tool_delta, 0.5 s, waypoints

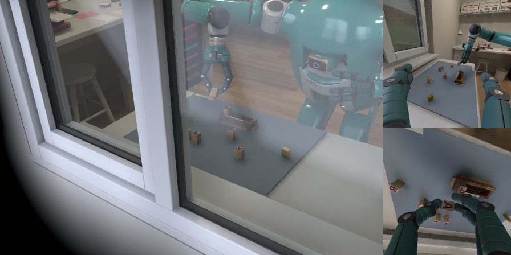R 51 645 1360, -7 97 -23, 94 0 -33, 18, tips 0 -18 145, 12 16 146, -12 18 147. L 377 532 1117, -95 7 32, 32 2 95, 126, tips 0 75 145, 12 -74 147, -12 -74 147. Camera 1521, -3 50 86, 100 5 0

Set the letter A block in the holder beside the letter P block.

R492532501480506575482t500507498i500497499m500492498 L500500500
